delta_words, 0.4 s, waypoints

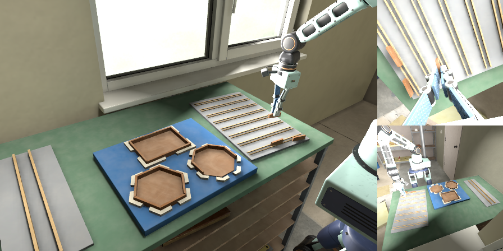R 378 533 940, 0 100 1, -33 -1 94, 5. Base. Camera 620, 2 55 83, 100 -4 0

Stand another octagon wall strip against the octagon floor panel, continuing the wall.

R left 64 up 10 near 87 tipnear 1 cw 38 close 5 B500500500
